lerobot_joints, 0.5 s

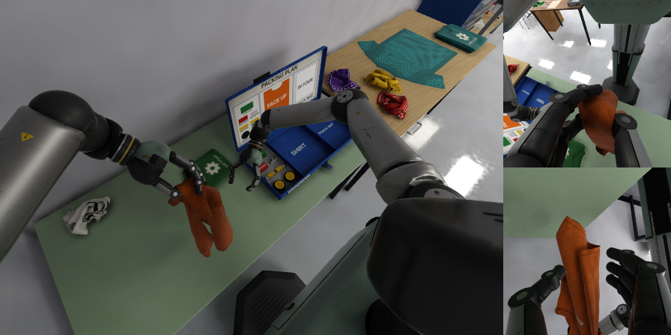R joints 85 37 -125 70 -29 69 -63, 514 -139 258, -41 79 -46, -89 -45 1, 61, tips 0 -42 145, 23 37 147, 0 36 147, -23 36 147. L joints 121 29 -108 90 -69 73 88, 446 46 586, -56 -49 -67, -37 87 -32, 0, tips 0 1 141, 23 12 140, 0 -11 150, -23 12 140. Torso joints 932. Base. Camera 191 115 1053, 38 -36 -85, -65 -76 3
{"right_j1.pos": 84.7, "right_j2.pos": 36.8, "right_j3.pos": -124.6, "right_j4.pos": 69.5, "right_j5.pos": -29.0, "right_j6.pos": 68.5, "right_j7.pos": -62.6, "right_grip.pos": 48, "right_thumb_x.pos": 0.0, "right_thumb_y.pos": -42.0, "right_thumb_z.pos": 144.8, "right_index_x.pos": 23.0, "right_index_y.pos": 36.8, "right_index_z.pos": 146.9, "right_middle_x.pos": 0.0, "right_middle_y.pos": 36.5, "right_middle_z.pos": 146.6, "right_ring_x.pos": -23.0, "right_ring_y.pos": 36.3, "right_ring_z.pos": 146.7, "left_j1.pos": 121.1, "left_j2.pos": 29.4, "left_j3.pos": -108.2, "left_j4.pos": 89.9, "left_j5.pos": -68.6, "left_j6.pos": 73.4, "left_j7.pos": 87.9, "left_grip.pos": 0, "left_thumb_x.pos": 0.0, "left_thumb_y.pos": 1.2, "left_thumb_z.pos": 141.4, "left_index_x.pos": 23.0, "left_index_y.pos": 12.1, "left_index_z.pos": 140.4, "left_middle_x.pos": 0.0, "left_middle_y.pos": -10.8, "left_middle_z.pos": 150.5, "left_ring_x.pos": -23.0, "left_ring_y.pos": 11.5, "left_ring_z.pos": 140.5, "t1.pos": 932.2, "forward.pos": 0.0, "left.pos": 0.0, "turn_left.pos": 0.0}

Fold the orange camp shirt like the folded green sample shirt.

{"right_j1.pos": 80.7, "right_j2.pos": 35.0, "right_j3.pos": -122.3, "right_j4.pos": 66.1, "right_j5.pos": -27.2, "right_j6.pos": 73.2, "right_j7.pos": -62.3, "right_grip.pos": 42, "right_thumb_x.pos": 0.0, "right_thumb_y.pos": -36.6, "right_thumb_z.pos": 144.8, "right_index_x.pos": 23.0, "right_index_y.pos": 33.8, "right_index_z.pos": 146.9, "right_middle_x.pos": 0.0, "right_middle_y.pos": 33.3, "right_middle_z.pos": 146.6, "right_ring_x.pos": -23.0, "right_ring_y.pos": 33.1, "right_ring_z.pos": 146.7, "left_j1.pos": 126.0, "left_j2.pos": 22.1, "left_j3.pos": -118.3, "left_j4.pos": 85.6, "left_j5.pos": -67.9, "left_j6.pos": 81.7, "left_j7.pos": 77.3, "left_grip.pos": 0, "left_thumb_x.pos": 0.0, "left_thumb_y.pos": -14.1, "left_thumb_z.pos": 131.7, "left_index_x.pos": 23.0, "left_index_y.pos": 12.7, "left_index_z.pos": 140.0, "left_middle_x.pos": 0.0, "left_middle_y.pos": 13.8, "left_middle_z.pos": 139.5, "left_ring_x.pos": -23.0, "left_ring_y.pos": 12.8, "left_ring_z.pos": 139.6, "t1.pos": 932.2, "forward.pos": -0.1, "left.pos": -0.1, "turn_left.pos": 0.0}
